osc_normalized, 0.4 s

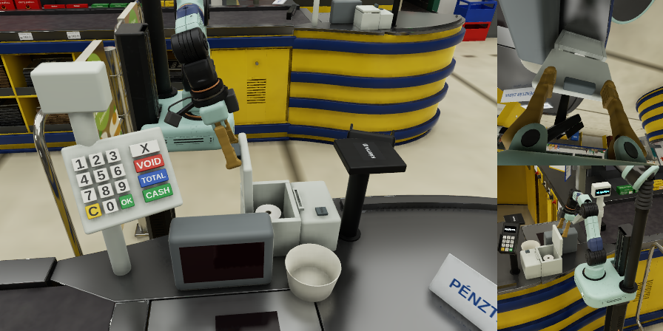R 128 -315 244, 29 0 -96, 0 100 0, 74. Camera 104 -988 651, 7 83 -55, 100 -9 0

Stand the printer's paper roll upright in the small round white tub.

[0.055, 0.001, 0.193, 0.000, 0.194, 0.008, -0.48]
